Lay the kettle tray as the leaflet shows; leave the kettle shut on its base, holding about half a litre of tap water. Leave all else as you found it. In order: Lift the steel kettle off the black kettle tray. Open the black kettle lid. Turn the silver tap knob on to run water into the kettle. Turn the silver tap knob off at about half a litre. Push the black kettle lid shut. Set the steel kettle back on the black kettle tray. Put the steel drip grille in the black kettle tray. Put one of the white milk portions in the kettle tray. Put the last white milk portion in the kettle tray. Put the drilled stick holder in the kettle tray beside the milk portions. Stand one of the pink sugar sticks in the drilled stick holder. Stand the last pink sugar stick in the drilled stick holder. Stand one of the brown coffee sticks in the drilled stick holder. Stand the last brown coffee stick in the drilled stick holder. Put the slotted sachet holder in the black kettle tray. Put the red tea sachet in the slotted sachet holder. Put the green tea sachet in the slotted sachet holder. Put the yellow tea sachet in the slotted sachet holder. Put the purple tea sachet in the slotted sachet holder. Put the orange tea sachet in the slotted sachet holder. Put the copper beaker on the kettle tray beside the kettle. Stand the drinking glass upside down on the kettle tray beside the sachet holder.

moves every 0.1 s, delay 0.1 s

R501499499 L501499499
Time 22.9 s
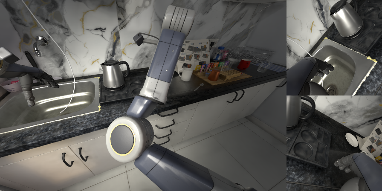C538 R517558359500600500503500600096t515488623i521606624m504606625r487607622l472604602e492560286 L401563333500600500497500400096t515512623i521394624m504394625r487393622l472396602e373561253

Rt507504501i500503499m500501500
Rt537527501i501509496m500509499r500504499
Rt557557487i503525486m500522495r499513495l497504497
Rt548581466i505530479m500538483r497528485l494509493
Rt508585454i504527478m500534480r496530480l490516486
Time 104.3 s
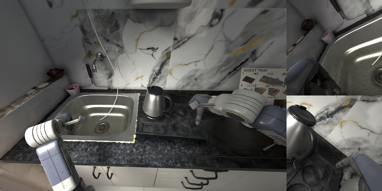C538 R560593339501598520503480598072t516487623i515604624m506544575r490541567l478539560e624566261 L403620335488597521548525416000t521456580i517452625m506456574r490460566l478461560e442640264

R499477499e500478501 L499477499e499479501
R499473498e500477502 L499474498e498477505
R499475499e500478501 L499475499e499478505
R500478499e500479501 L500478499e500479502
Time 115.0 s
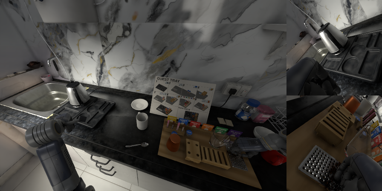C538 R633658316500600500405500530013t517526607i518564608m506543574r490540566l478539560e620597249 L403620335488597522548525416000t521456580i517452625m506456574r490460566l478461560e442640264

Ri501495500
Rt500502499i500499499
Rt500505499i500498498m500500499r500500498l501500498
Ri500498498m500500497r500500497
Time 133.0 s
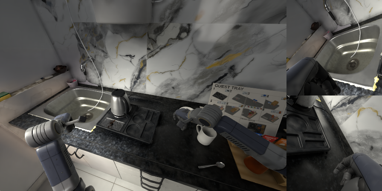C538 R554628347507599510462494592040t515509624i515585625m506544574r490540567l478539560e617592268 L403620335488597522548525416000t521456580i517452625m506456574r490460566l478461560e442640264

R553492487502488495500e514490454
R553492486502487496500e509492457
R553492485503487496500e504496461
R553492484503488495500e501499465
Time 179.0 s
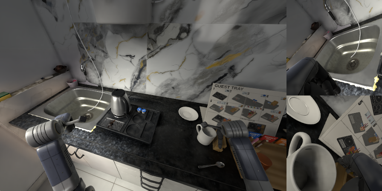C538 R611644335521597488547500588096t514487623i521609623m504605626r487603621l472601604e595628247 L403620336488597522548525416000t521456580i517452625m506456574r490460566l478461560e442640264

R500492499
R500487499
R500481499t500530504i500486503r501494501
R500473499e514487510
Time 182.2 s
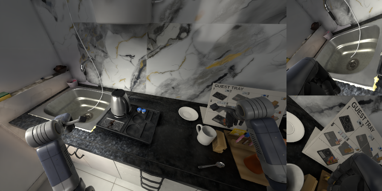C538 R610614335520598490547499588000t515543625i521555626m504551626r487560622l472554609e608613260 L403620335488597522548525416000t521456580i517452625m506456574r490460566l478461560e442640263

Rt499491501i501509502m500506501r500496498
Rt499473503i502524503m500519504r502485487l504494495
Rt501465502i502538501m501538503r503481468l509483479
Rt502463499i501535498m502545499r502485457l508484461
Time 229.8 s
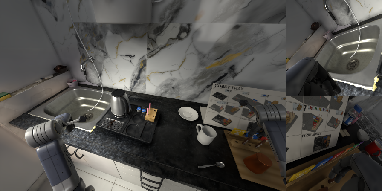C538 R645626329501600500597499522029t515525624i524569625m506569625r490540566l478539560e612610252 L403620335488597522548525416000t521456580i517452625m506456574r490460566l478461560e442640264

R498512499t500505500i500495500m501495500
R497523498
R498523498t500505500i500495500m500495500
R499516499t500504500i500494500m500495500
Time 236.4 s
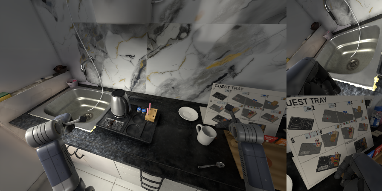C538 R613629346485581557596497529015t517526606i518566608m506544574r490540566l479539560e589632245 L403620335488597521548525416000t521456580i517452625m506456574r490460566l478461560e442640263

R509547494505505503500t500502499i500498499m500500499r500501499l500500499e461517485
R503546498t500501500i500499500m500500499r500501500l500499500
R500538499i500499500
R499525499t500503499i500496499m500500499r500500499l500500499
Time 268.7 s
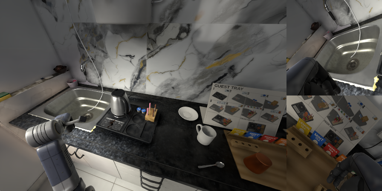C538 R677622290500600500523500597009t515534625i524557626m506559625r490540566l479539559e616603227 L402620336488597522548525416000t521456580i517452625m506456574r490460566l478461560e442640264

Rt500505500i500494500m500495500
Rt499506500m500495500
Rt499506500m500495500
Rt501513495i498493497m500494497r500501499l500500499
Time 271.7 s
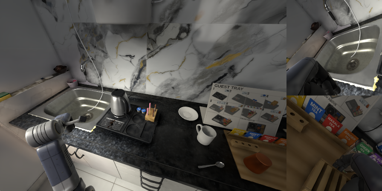C538 R689647284500600500531500595086t515496624i524598625m506597625r490540566l478539559e613608230 L402620336488597522548525416000t521456580i517452625m506456574r490460566l478461560e442640264

hold
hold
hold
R500499502t500504500i500494500m500495500
R501500504
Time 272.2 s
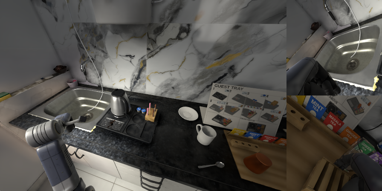C538 R688649284500600500531500595086t515496624i524598625m506597625r490540566l478539559e613609230 L402620336488597522548525416000t521456580i517452625m506456574r490460566l478461560e442640264

Rt500504500i500494500m500495500
Rt500504500i500494500m500495500
Rt500504500i500494500m500495500
R499499499t500504500i500499500m500495500
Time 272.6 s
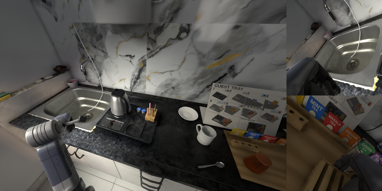C538 R689649285500600500531500595074t515501625i524590625m506591625r490540566l478539559e613608231 L402620336488597521548525416000t521456580i517452625m506456574r490460566l478461560e442640264

Rt500499500i500499500m500499500
Rt501513500i499493500m500495499r500500499l501500499
Rt501527499i499486500m500488499r500500497l501500497
Rt502537495i499482499m500483497
Ri499482499r500500497l501500497
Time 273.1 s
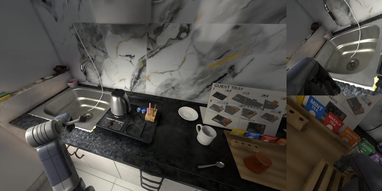C538 R689649285500600500531500595069t515503624i524587625m506588625r490540565l479539558e614608231 L402620336488597522548525416000t521456580i517452625m506456574r490460566l478461560e442640264

Rt502537495i499480498m499482497r500500497
R499497499r500500497l501501498
R499487499r500500497l500500498e505493496
R499475499
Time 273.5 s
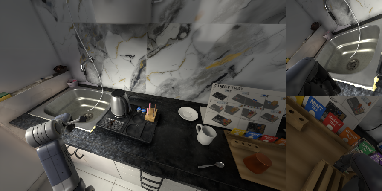C538 R689649285500600500531500595068t515504625i524587625m506587625r490540561l480539555e614608231 L402620336488597522548525416000t521456580i517452625m506456574r490460566l478461560e442640264

R499461499500500500500r500501497l500500498
R497451500500499500500
R487450503500497500500
R475456507500494500500m500483497r499501499l500501499
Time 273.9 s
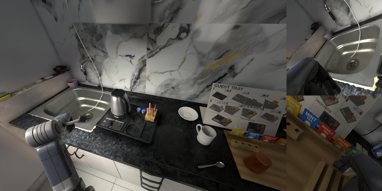C538 R689634285500600500530500595068t515504625i524587625m506587625r491541558l479539553e616602229 L402620336488597522548525416000t521456580i517452625m506456574r490460566l478461560e442640264

R462471512500491500500
R452487516500489501500e490518502
R449496518500488501500r500501499l500501499
R448498518500488501500
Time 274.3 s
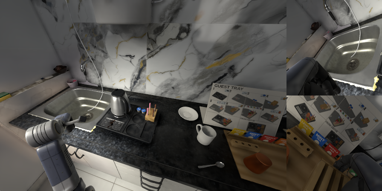C538 R674621290500600500518500598068t515504625i524587625m507587625r490541557l479540552e615605228 L402620336488597522548525416000t521456580i517452625m506456574r490460566l478461560e442640264

R447499518501487501500
R447499518501487501500
R447499518500488501500
R447499518500488500500e492512505
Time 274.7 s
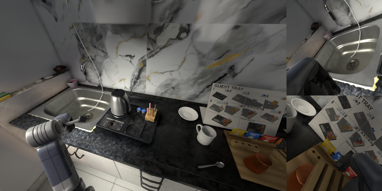C538 R651621298500600500500500600068t515504625i524587625m507587625r490542556l478541551e609614229 L402620336488597521548525416000t521456580i517452625m506456574r490460566l478461560e442640264

R448499517500487500500e493510505
R448498517500487501500e493509508
R448498518500488501500e494508510
R448498518500488501500e497505508
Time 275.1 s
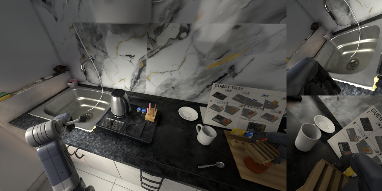C538 R629621306500600500481500598068t515504625i524587625m507587625r490542556l478541551e606618232 L402620335488597521548525416000t521456580i517452625m506456574r490460566l478461560e442640264

R448498517501488501500e499503508
R448498517501488500500e498503512
R448499517500487500500e499503517
R448499517500487501500e500501519
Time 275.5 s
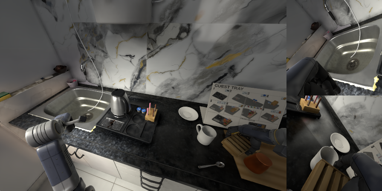C538 R606620314500600500463500593068t515504625i524587625m507587625r490542556l478541551e605620236 L403620335488597521548525416000t521456580i517452625m506456574r490460566l478461560e442640264

R449498517500488501500
R449498517500488500500
R449498518501488500500
R448498518501488501500
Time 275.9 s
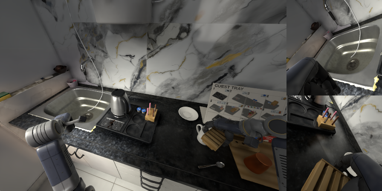C538 R584620322499600499446500584068t515504625i524587625m507587625r490542556l478541551e605620246 L403620335488597522548525416000t521456580i517452625m506456574r490460566l478461560e442640264

R448498517500488501500e500493530
R449498517500488500500t504537495r500501500l500501500e499491532
R449498517501488500500e496491534
R448498517501488501500e493491536
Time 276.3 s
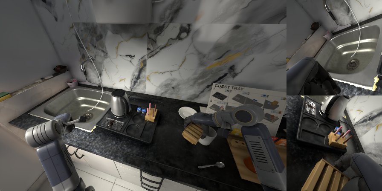C538 R561620330499600499432500573068t515504625i524587625m507587625r490542556l478541551e604618259 L403620335488597522548525416000t521456580i517452625m506456574r490460566l478461560e442640263

R449498517501488501500e490490538
R449499517501488500500e485491539
R449499517501488500500e479492539
R449498517500488501500
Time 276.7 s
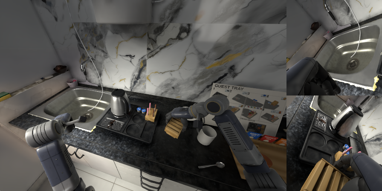C538 R539619338499600500419500559068t516504625i524587625m507587625r490543556l478542551e600613276 L403620335488597521548525416000t521456580i517452625m506456574r490460566l478461560e442640263

R449498517500488501500
R449500517501488501500t501537494
R453509516501489500500
R459520514501490500500
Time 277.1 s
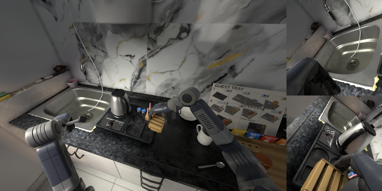C538 R516620346499600499410499543068t516504625i524587625m507587625r490543556l478542551e589608292 L403620335488597521548525416000t521456580i517452625m506456574r490460566l478461560e442640263

R474536508501494501500e484509503
R489546503501497501500e493518490
R499543500e497519486
R502532499
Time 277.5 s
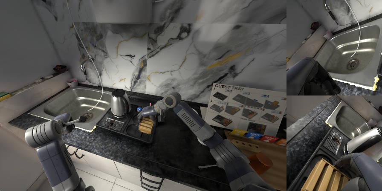C538 R504634350499600499406499534068t515504624i524587625m507587625r490543556l478542551e581611294 L403620335488597521548525416000t521456580i517452625m506456574r490460566l478461560e443640263

R502517499
R500505498
hold
hold
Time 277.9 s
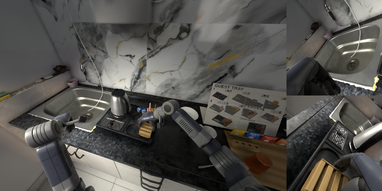C538 R504643350498600500406498533068t515504624i524587625m507587625r490543556l478542551e581615291 L403620335488597522548525416000t521456580i517452625m506456574r490460566l478461560e442640263

R501499499
hold
R502499499
R502499499
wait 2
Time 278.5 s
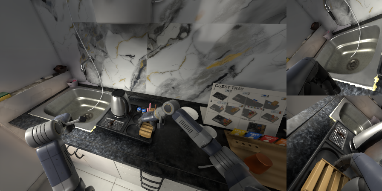C538 R504643350498600500406498534068t515504624i524587625m507587625r490543556l478542551e581616291 L403620335488597521548525416000t521456580i517452625m506456574r490460566l478461560e442640263

R500501499498500496500
R500504499496500492500
R499507500497500493500
R499508500498500496500
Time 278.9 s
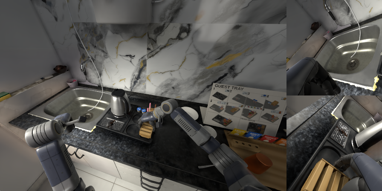C538 R504644350504600497406505533068t515504624i524587625m507587625r490543556l478542551e580614293 L403620335488597522548525416000t521456580i517452625m506456574r490460566l478461560e442640263

R499505500499500498500
R500501500
R499500501
R498499502
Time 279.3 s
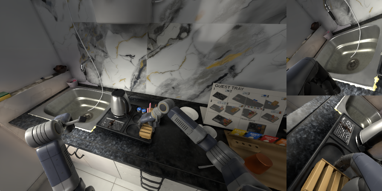C538 R504647350508600494406510533068t515504624i524587625m507587625r490543556l478542551e578613295 L403620335488597521548525416000t521456580i517452625m506456574r490460566l478461560e442640263

R498499503
R499500502501500501500
R501502500503500503500
R503503498504500505500
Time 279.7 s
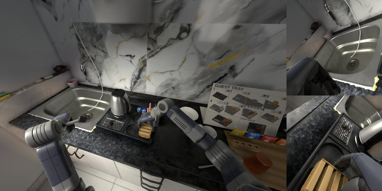C538 R503647352508600495406509533068t516504624i524587625m507587625r490543556l478542551e577612295 L403620335488597522548525416000t521456580i517452625m506456574r490460566l478461560e442640263

R504504497504500505500
R504505497504500504500
R503503497503500503500
hold
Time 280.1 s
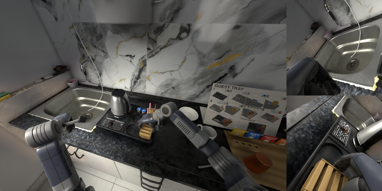C538 R504649351501600500406501533068t516504624i524587625m507587625r490543556l478542551e580617290 L403620335488597521548525416000t521456580i517452625m506456574r490460566l478461560e442640263

R500499499
hold
hold
hold
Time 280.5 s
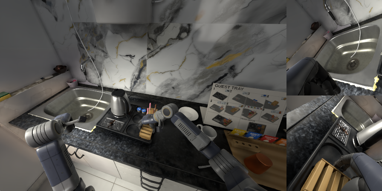C538 R504649351500600501406499534068t516504624i524587625m507587625r490543556l478542551e580618289 L403620335488597521548525416000t521456580i517452625m506456574r490460566l478461560e442640263

Rt501519499i499490500m500491499
R501497499t501500500i500499500m500499500
R501488499t500499500i500502500m500502500
R500480499t500498500i500503500m500503500
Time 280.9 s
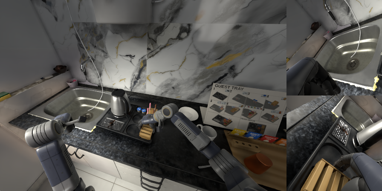C538 R504649351500600501406499533070t516503624i524587625m507587625r490543556l478542551e580618289 L403620335488597522548525416000t521456580i517452625m506456574r490460566l478461560e442640263

R500477498t500498500i500504500m500504500
R500478498t500497500i500505500m500505500r500499502l500499501e503488509
R500486499t499498500r500498504l501498505
Rt499500500r500499503l500499503
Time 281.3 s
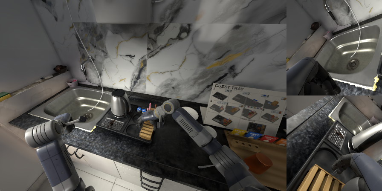C538 R504640351500600502406499534078t516499624i524592625m507592625r490543557l478542551e581614292 L403620335488597522548525416000t521456580i517452625m506456574r490460566l478461560e442640263

Ri499500500r500499506l501499505
Rl501499504
Rt500501500r500499505
Rr500500502l500500502
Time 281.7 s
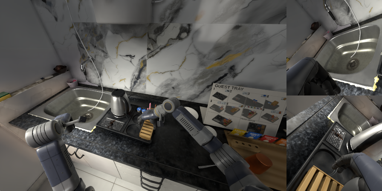C538 R504639351500600501406499534080t515499624i524594625m507594625r490541563l479540557e581613292 L403621335488597521548525416000t521456580i517452625m506456574r490460566l478461560e442640263

Rr500500502
R500500498l500500501
hold
hold
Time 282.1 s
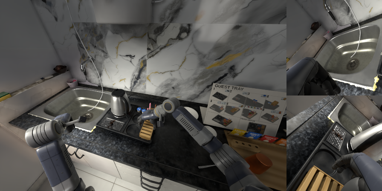C538 R504639351500600501406499533079t515500624i524594625m507594625r490540566l479539559e581614292 L403621335488597522548525416000t521456580i517452625m506456574r490460566l478461560e442640263

hold
B499497503
B495488513
R501499499 B489475528
B484462541
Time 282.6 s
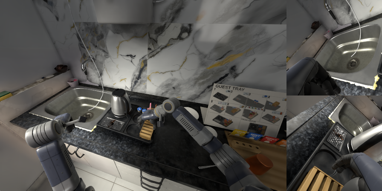C538 R505639350500600501406500534079t515500624i524594625m507594625r490540566l479539559e583614291 L403621335488597521548524416000t521456580i517452625m506456574r490460566l478461560e444640262

B481452550
B479446556
B478445559
B479447558
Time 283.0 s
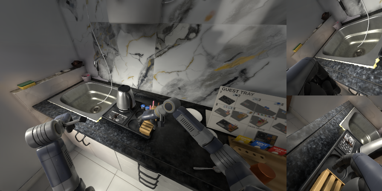C538 R505639351500600502406499534079t515500624i524594625m507594625r490540566l479539559e582614292 L403620335488597522548525416000t521456580i517452625m506456574r490460566l478461560e443640264

B481451553
B484459544
B488471532
B494484518
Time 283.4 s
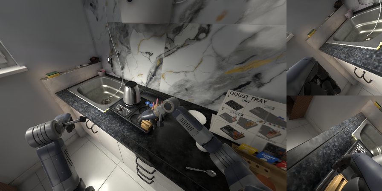C538 R504639351499600501406499533079t515500624i524594625m507594625r490540566l479539559e580614293 L402620336488597522548525416000t521456580i517452625m506456574r490460566l478461560e442640264

hold
hold
hold
hold
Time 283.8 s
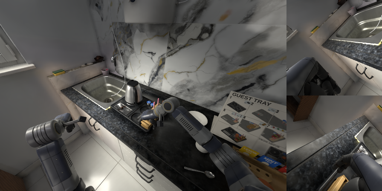C538 R504639351500600501406499534079t515500624i524594625m507594625r490540566l479539559e581613293 L402621336488597521548525416000t521456580i517452625m506456574r490460566l478461560e442640263

hold
hold
hold
hold
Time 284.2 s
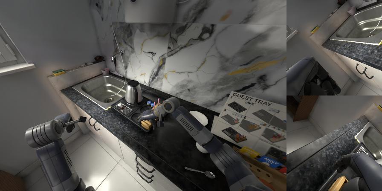C538 R504639351500600502406499534079t515500624i524594625m507594625r490540566l479539559e581614293 L403620335488597522548525416000t521456580i517452625m506456574r490460566l478461560e442640263

hold
hold
R501485498t500509500i500492500m499492500
R505472497500501500500t500513500i500487500m499488500
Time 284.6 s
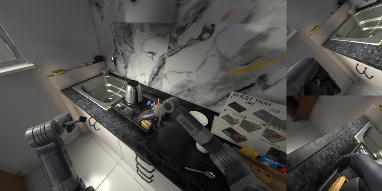C538 R504639351500600501406499534079t515500624i524594625m507594625r490540566l479539559e581614292 L403621335488597521548525416000t521456580i517452625m506456574r490460566l478461560e443640263

R520472492500506501500t500513500i500488500m500488500
R537480486499512502500t500511500i500488500m500488500
R548489482499515502500t500510500i500488500m500488500e526511470
R551495481499516502500t500509500i500489500m500488500e525514464
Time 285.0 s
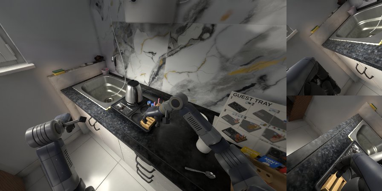C538 R513629348498600501409498542050t515514624i524579625m506580625r490540566l479539559e587613289 L403621335488597521548525416000t521456580i517452625m506456574r490460566l478461560e443640263

R552497481499517502500t500508500i500495500m500495500e520516460
R552498481499517502500t500502500i500497500m500496500e515515459
R552498481499516501500t500503500
R552498481499516501500t500504499i500496499m500496499r500500499
